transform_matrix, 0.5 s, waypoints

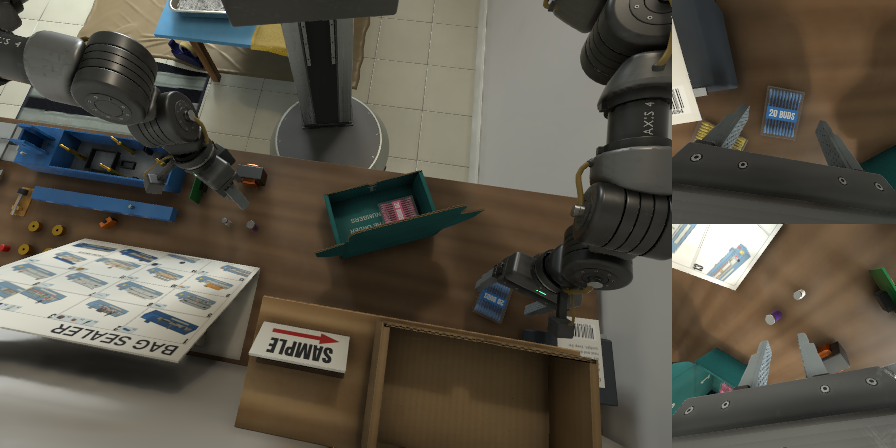R 493 -183 872, 25 18 -95, -63 -72 -30, 36. L 723 339 841, 24 -14 -96, -52 -85 -1, 89. Base. Camera 718 28 1456, -26 -1 -97, 6 100 -3
right matrix: 0.739 -0.626 0.250 0.493 -0.671 -0.719 0.181 -0.183 0.066 -0.302 -0.951 0.872; gripper: 0.036
left matrix: 0.819 -0.522 0.237 0.723 -0.503 -0.853 -0.139 0.339 0.275 -0.006 -0.961 0.841; gripper: 0.089
base: 0.000 0.000 0.000

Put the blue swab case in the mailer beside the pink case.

right matrix: 0.739 -0.626 0.250 0.492 -0.671 -0.719 0.182 -0.183 0.066 -0.302 -0.951 0.873
left matrix: 0.841 -0.491 0.227 0.726 -0.473 -0.871 -0.129 0.338 0.262 0.001 -0.965 0.814; gripper: 0.085
